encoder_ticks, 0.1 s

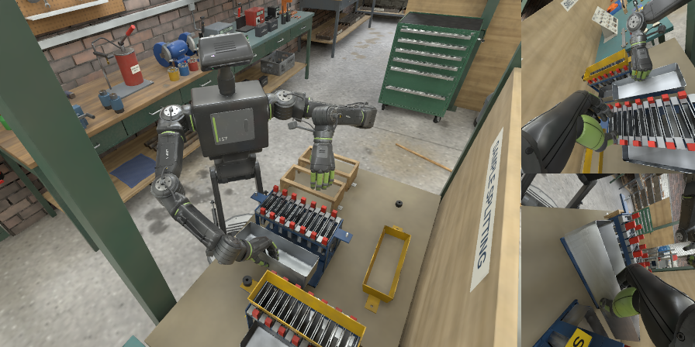R joints 75 10 -84 47 121 -77 -129, 547 27 146, 26 39 -88, -85 53 -2, 0, tips 16 39 124, 21 52 126, 4 51 124, -13 49 122, -28 50 109. L joints 70 69 -46 132 77 -85 39, 402 233 338, 0 0 -100, -94 34 0, 26, tips 15 -26 124, 21 -67 125, 4 -67 125, -13 -68 121, -27 -70 109. Torso joints 455. Base. Camera 1070 -65 1024, -74 12 -67, 21 98 -5
2907,2161,1093,2585,3430,1174,581,0,16,39,124,21,52,126,4,51,124,-13,49,122,-28,50,109,2844,2832,1520,3548,2929,1084,2493,26,15,-26,124,21,-67,125,4,-67,125,-13,-68,121,-27,-70,109,455,0,0,2048

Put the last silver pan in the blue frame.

2902,2163,1063,2604,3456,1201,574,0,15,54,119,20,41,121,5,44,120,-13,48,122,-27,49,109,2845,2832,1521,3548,2930,1084,2493,27,15,-26,124,21,-68,125,4,-68,125,-12,-67,122,-27,-70,109,455,0,0,2048
